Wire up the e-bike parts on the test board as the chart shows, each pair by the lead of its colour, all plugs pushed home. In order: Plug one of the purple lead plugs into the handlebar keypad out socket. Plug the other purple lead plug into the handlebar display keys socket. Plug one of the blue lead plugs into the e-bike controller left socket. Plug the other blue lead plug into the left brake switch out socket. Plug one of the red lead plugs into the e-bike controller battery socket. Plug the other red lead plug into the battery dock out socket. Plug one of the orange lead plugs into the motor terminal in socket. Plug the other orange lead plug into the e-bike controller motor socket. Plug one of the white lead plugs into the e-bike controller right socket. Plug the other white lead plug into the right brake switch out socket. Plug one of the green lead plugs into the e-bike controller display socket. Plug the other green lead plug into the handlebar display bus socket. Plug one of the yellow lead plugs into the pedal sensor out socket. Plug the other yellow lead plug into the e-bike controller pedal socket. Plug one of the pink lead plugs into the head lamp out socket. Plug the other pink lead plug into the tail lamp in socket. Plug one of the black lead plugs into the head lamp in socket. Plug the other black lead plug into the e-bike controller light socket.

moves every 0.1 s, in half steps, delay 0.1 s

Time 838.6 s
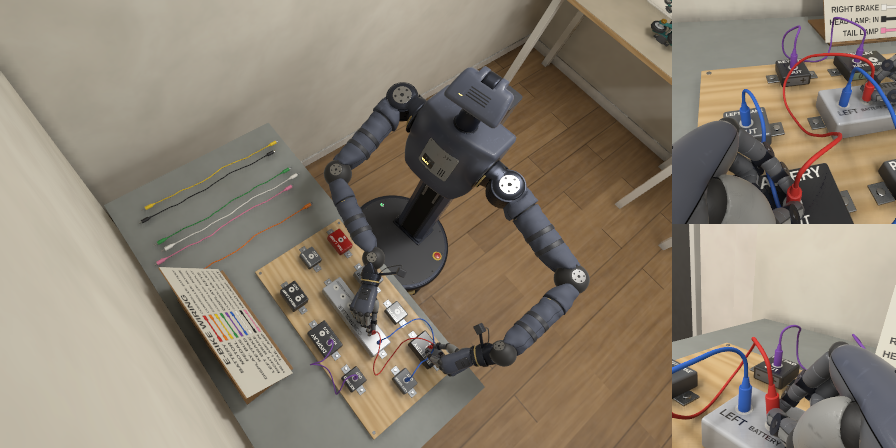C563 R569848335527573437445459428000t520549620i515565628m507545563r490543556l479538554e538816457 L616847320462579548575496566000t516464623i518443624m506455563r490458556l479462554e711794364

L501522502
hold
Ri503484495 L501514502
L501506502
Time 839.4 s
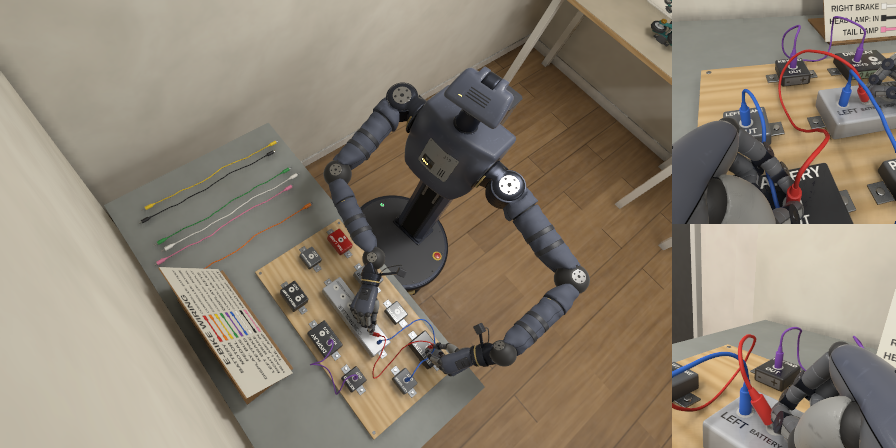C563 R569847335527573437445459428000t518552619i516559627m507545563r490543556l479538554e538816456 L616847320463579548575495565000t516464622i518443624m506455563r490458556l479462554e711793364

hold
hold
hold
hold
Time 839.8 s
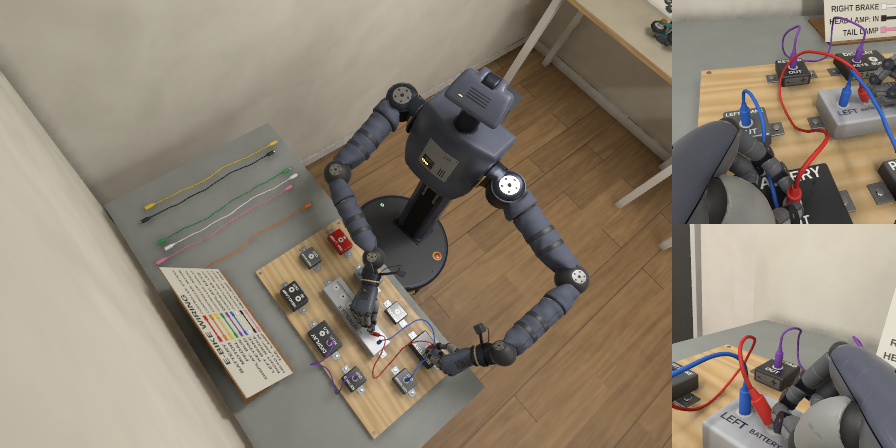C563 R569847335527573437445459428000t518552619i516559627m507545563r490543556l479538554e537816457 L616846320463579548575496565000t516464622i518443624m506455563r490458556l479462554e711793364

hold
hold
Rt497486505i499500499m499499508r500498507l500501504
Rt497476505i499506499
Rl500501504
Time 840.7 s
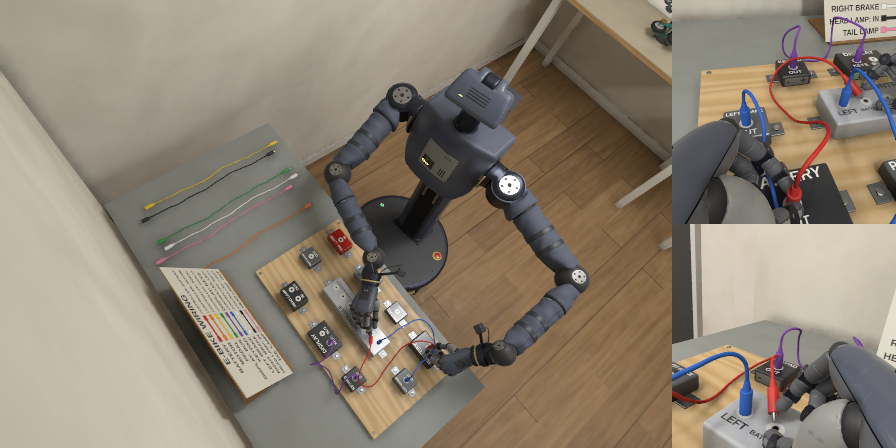C563 R569847335527573437445459428007t516532623i515565626m506544571r490541563l479539559e537816457 L616847320463579548575496565000t516464622i518443624m506455563r490458556l479462554e711793364

Rm500500502r500500502
Rt498494502m500500502
Rt498493502i500499500
R502504499
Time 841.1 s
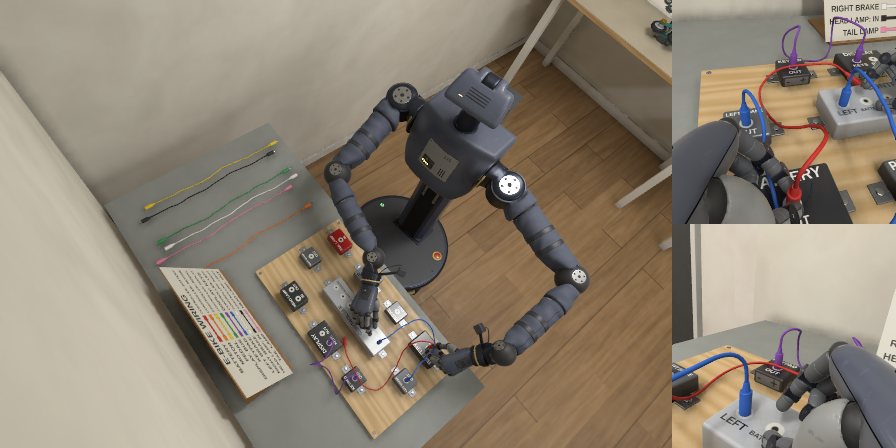C563 R569847335527573437445459428008t516532624i515566626m506543574r490540566l479539559e537816457 L616846320463579548575496565000t516464622i518443624m506455563r490458556l479462554e711793364

hold
Rt498492501
hold
Rt498491501
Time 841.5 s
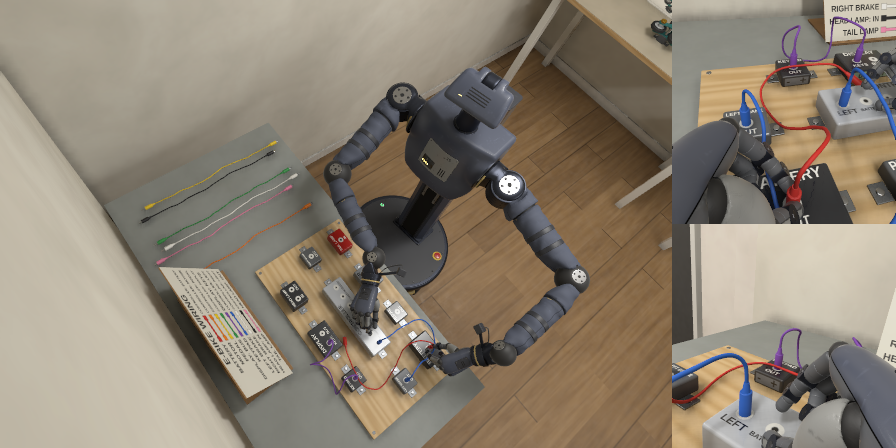C563 R569846335527573437445459428008t516531624i515565626m506543574r490540566l479539559e537816457 L616846320463579548575496565000t516464622i518443624m506455563r490458556l479462554e711793364

Rt498491502
hold
R502500499t497490502 L500496500
R502492499 L502488499
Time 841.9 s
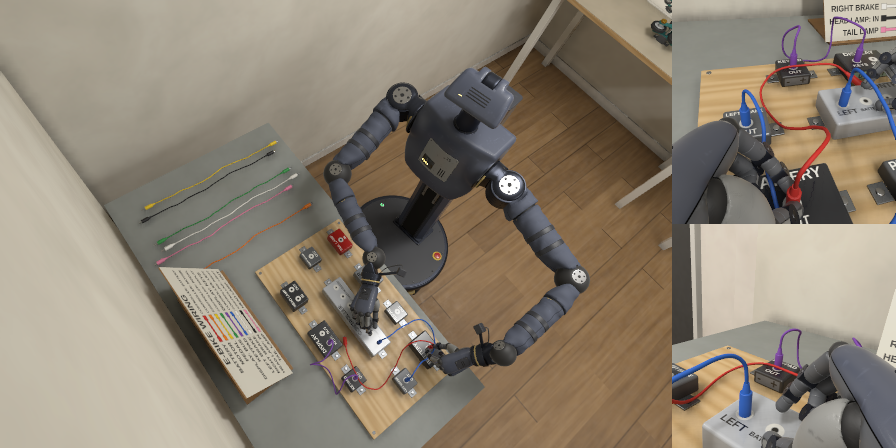C563 R569846335527573437445459428009t516531624i515565626m506543574r490540566l479539559e537815456 L616846320463579548575496565000t515464622i518442624m506455563r490458556l479462554e711793364

R502486499 L502482499
R501482502 L500474500
R499480503t499497500 L500470500
R499478504t501505499 L500466500
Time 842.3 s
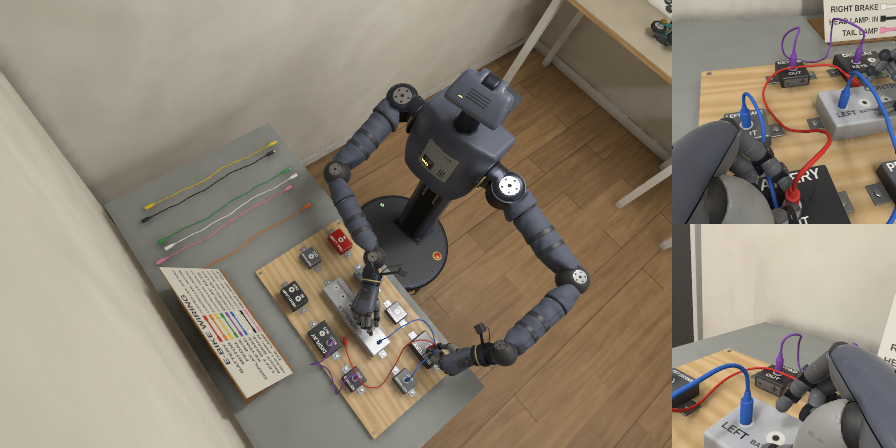C563 R570844335527573438445459428018t513522626i515565626m506543574r490540566l479539559e537814456 L616844320463579549575495565000t513463622i518442624m506455563r490458556l479462554e711793364

R501476502t502507499 L501476502
R500474500 L500480500
R499482498t501504499 L499486498
L500492500
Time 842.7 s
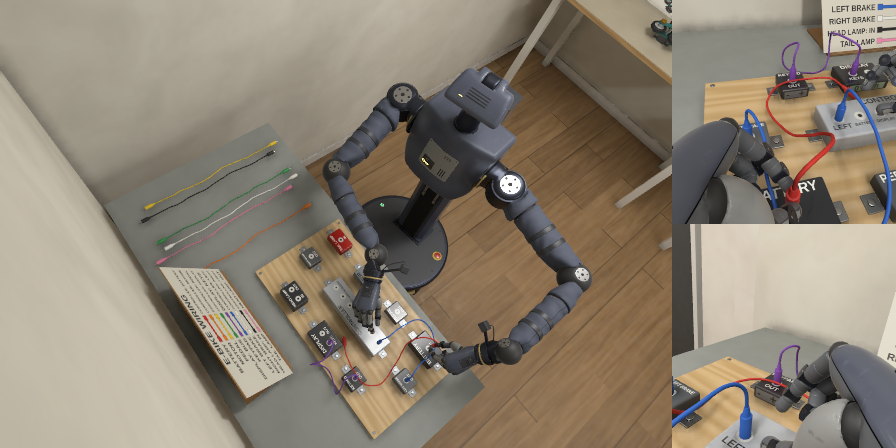C563 R570839335527573437445459428012t515528625i515565626m506543574r490540566l479539559e536811456 L616838320463579548575496566000t514463622i518442624m506455563r490458556l479462554e712792365

hold
hold
R499494503 L500478500
R499488504 L500454500
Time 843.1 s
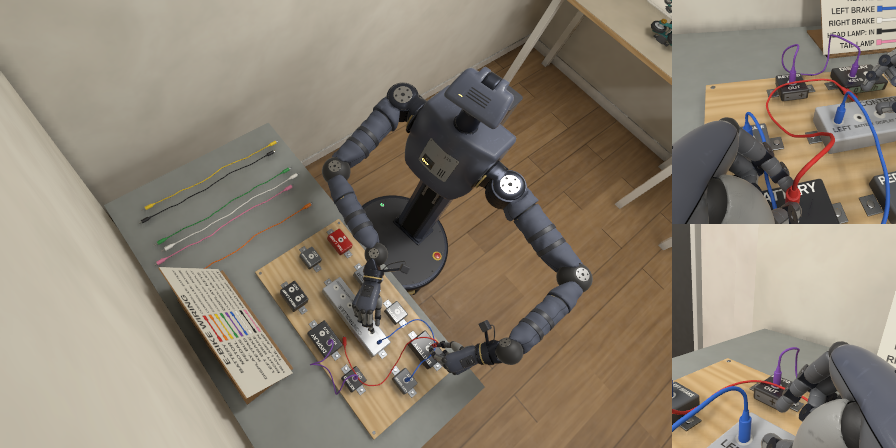C563 R569838335527573437445459428010t515529624i515565626m506543574r490540566l479539559e536811456 L616837320463579548575495565000t514463622i518442624m506455563r490458556l479462554e712792365

R498480507e491484503 L500430500
R496478508e489480504 L500416500
R494478508 L500406500498500501500
R496478508 L499406498496498501500
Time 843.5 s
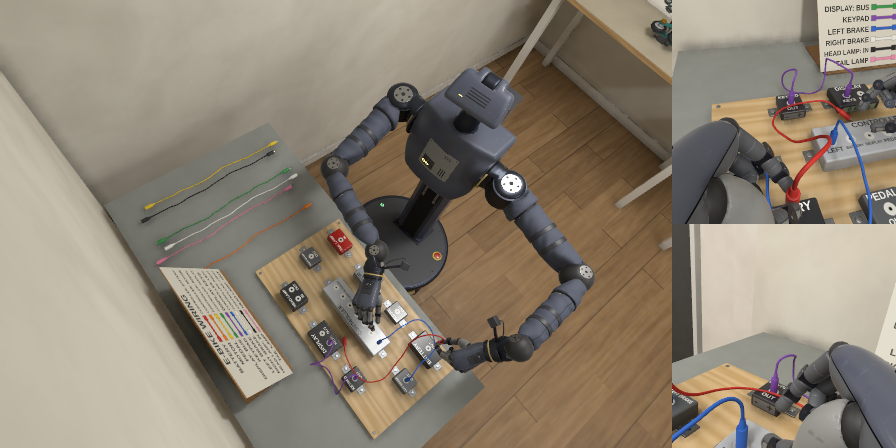C563 R569834336527573437445459428010t515529624i515565626m506543574r490540566l479539559e534808457 L616822320463579548575496566000t514463622i518442624m506455563r490458556l479462554e712790365

R498476507 L500406500491494505500
R498476507 L500406500485490507500
R496476508 L501406502480488511500
R496476508 L501406502479486511500
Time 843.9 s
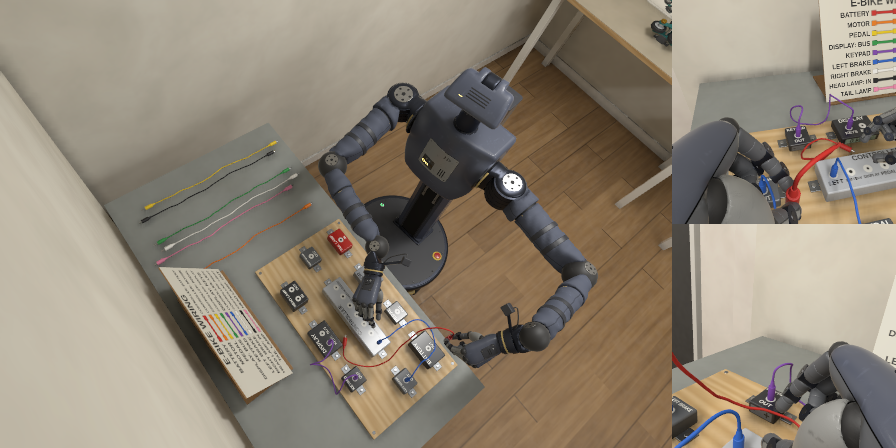C563 R569830337527573437445459428010t515529624i515565626m506543574r490540566l479539559e532805457 L616804319458581541572502569000t514463622i518442624m506455563r490458556l479462554e713787365

R498476507 L502406499479484511500
R498476507 L502406499479486511500
R496476508e491482505 L502408499477486512500
R497478509e491482505 L500408500477486512500
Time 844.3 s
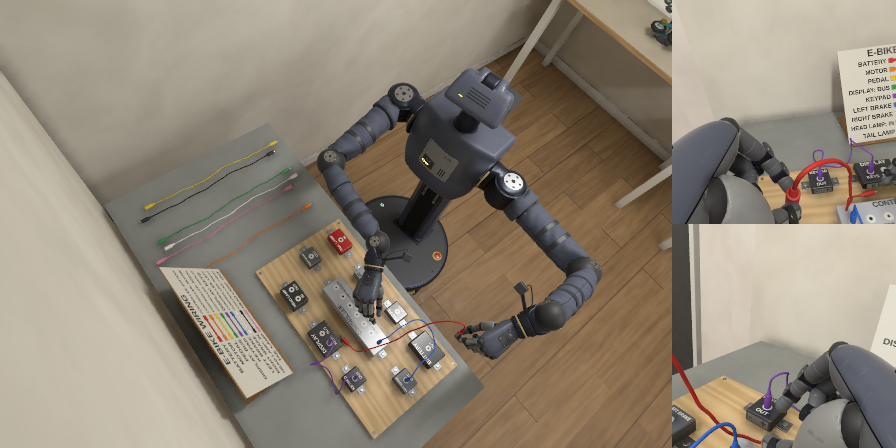C563 R568824339527573437445459428010t515529624i515565626m506543574r490540566l479539559e530803458 L616782318447582520563522575000t514463622i518442624m506455563r490458556l479462554e716785367

R496478508e491482505 L501408502479486511500
R496476508e493482504 L501408502479486511500e491486499
R496476508e493486504 L500408500479484511500
R496476508e493484504 L499408498477484512500
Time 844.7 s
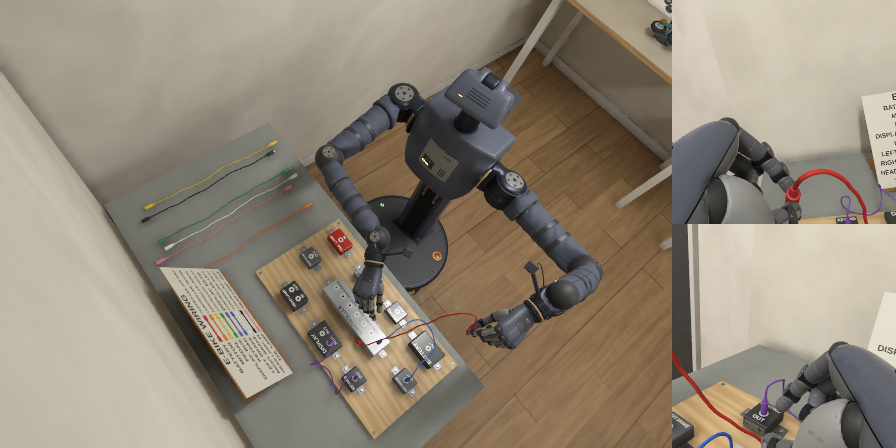C563 R567820341527573437445459428010t515529624i515565626m506543574r490541566l479539559e529799459 L616764318440580503553537576000t514463622i518442624m506455563r490458556l479462554e715783367

R494478506 L498410501476486510500
R491478505 L498408501479486511500
R491476503 L499408498479486511500
R488476502 L499410498477486512500
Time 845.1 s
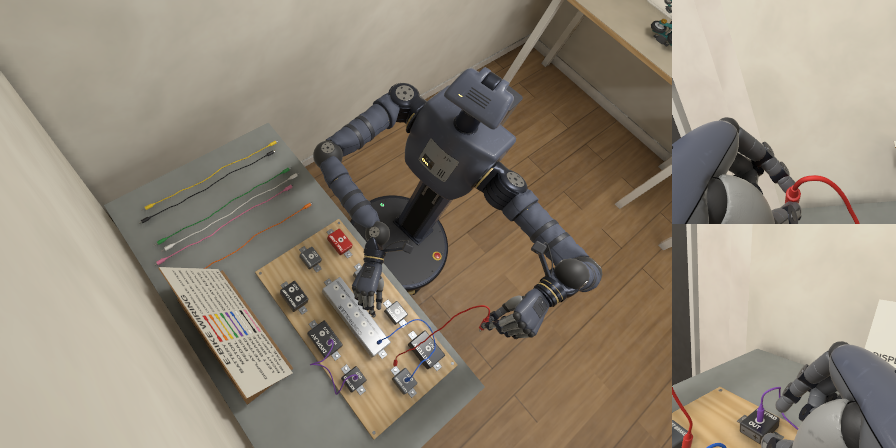C563 R566815342527573437445459428010t515529624i515565626m506543574r490540566l479539559e527796460 L616742317433572481540555573000t514463622i518442624m506455563r490458556l479462554e711779364

R487480500 L499410498477484512500
R485482499 L499408498479484511500
R482484496 L499408498479484511500e472466492
R479486494 L497410499477486512500e472470492
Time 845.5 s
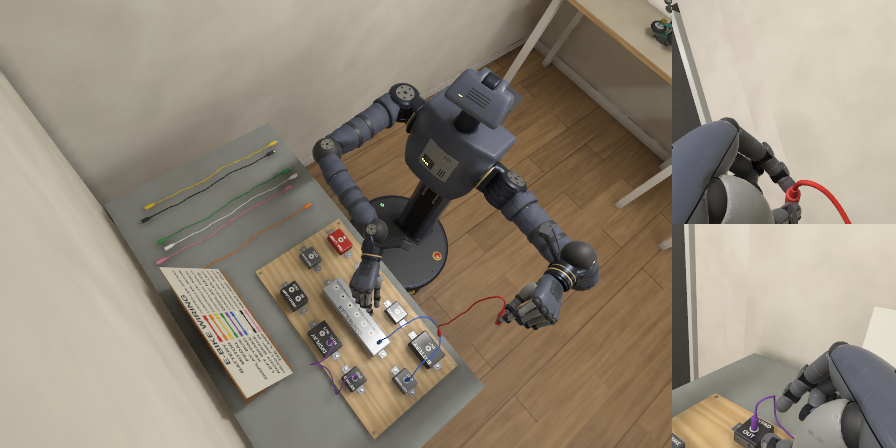C563 R563810342527573437445459428010t515529624i515565626m506543574r490540566l479539559e526793461 L616722315431562463527570566000t514463622i518442624m506455563r490458556l479462554e704774361

R479488494 L499410498477486512500e468470492
R481490494 L497414497478486509500e464468493
R480494492 L499422498480486509500
R483494493 L497434499482488510500
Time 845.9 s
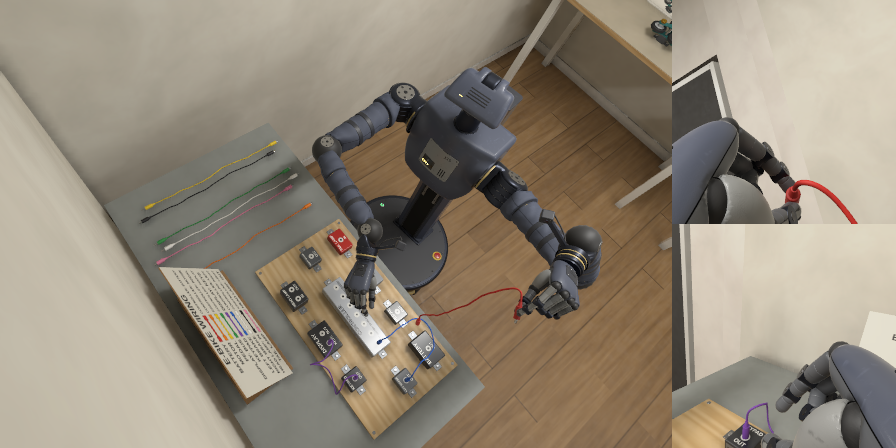C563 R558808340527573438445459428010t515529624i515565626m506543574r490540566l479539559e526790462 L616703314431549446515581556000t514463622i518443624m506455563r490458556l479462554e697767360

R488496496 L499452498488492508500
R492498496 L500468500491494505500
L500484500
L500494500
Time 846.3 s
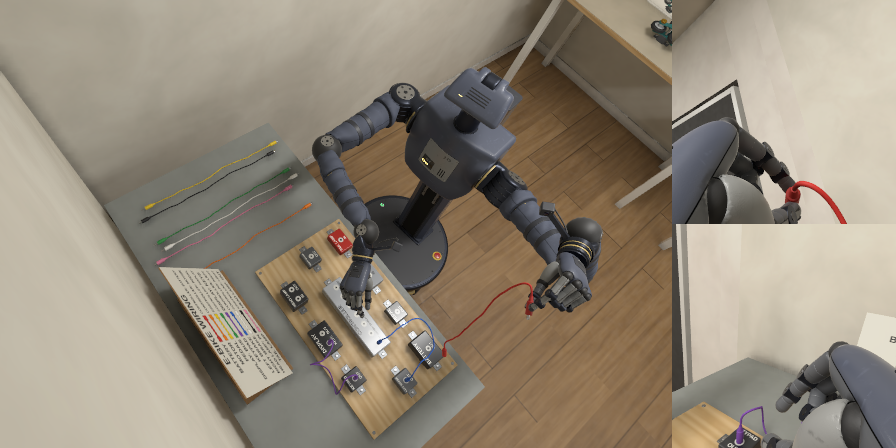C563 R556807339527573437445459428010t515529624i515565626m506543574r490540566l479539559e526790462 L615694314432542439508586550000t513463622i518443624m506455563r490458556l479462554e693763359

hold
hold
hold
hold
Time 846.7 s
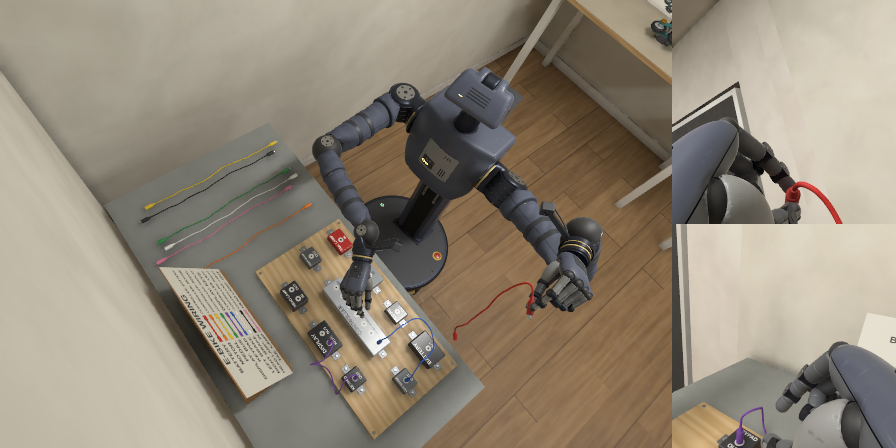C563 R556807339527573437445459428010t515529624i515565626m506543574r490541566l479539559e526790462 L615693313433541439507586550000t513463622i518443624m506455563r490458556l479462554e692763359

hold
hold
hold
hold
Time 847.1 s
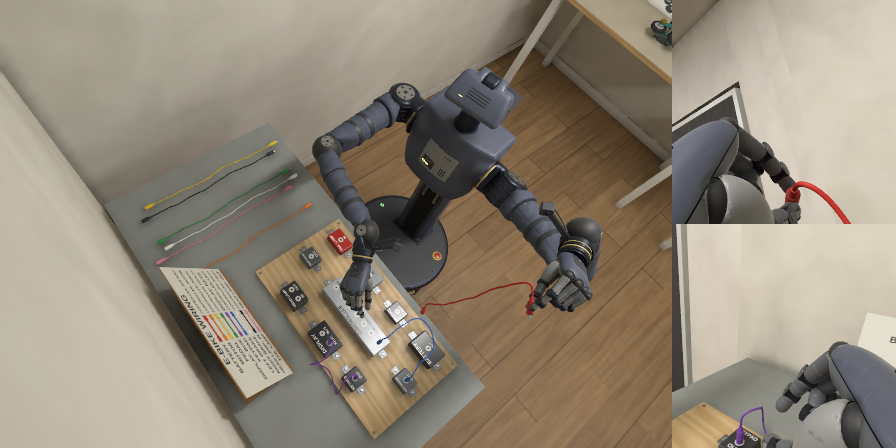C563 R556807339527573437445459428010t515529624i515565626m506543574r490540566l479539559e526790462 L615693313433541439507586550000t513463622i518443624m506455563r490458556l479462554e692763359

hold
hold
hold
hold
